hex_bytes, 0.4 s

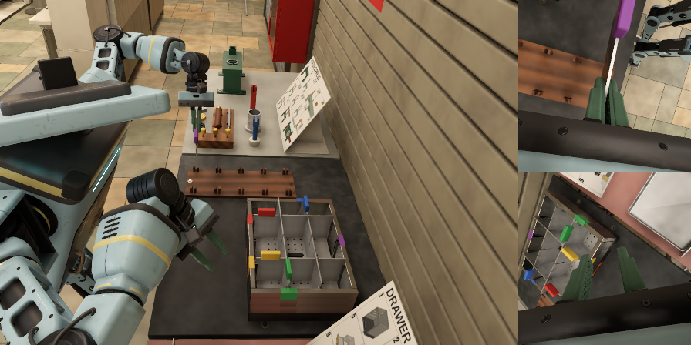R -45 646 546, 54 84 2, -58 38 -72, 33. L -156 691 1116, 5 90 -43, -99 0 -11, 3. Base. Camera 938, 4 61 79, 100 -7 0

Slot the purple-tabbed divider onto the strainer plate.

800800800800800800B3AB9056C90B9A27FA4D3FFF800800800
